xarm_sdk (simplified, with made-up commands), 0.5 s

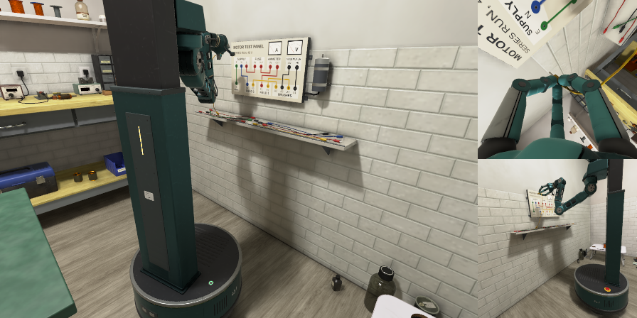R 551 143 1178, 83 44 -35, -55 75 -37, 5, tips 0 -10 150, 10 6 152, -10 6 152. Base. Camera -708 -665 1133, 82 44 -37, 48 -88 1
arm.set_servo_cartesian([551.0, 142.5, 1178.1, -133.6, 59.6, -101.3])
arm.set_gripper_position(30)
arm.move_thumb(0.0, -9.8, 150.3)
arm.move_index(9.6, 5.5, 151.7)
arm.move_middle(-10.3, 5.9, 151.6)
base.move(0.0, 0.0, 0.0)

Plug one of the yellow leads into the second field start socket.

arm.set_servo_cartesian([530.5, 84.5, 1207.2, -127.7, 53.2, -76.7])
arm.set_gripper_position(50)
arm.move_thumb(0.0, 5.2, 141.8)
arm.move_index(-14.5, -8.5, 133.7)
arm.move_middle(13.3, -7.4, 134.5)
base.move(-0.1, 0.0, 0.0)
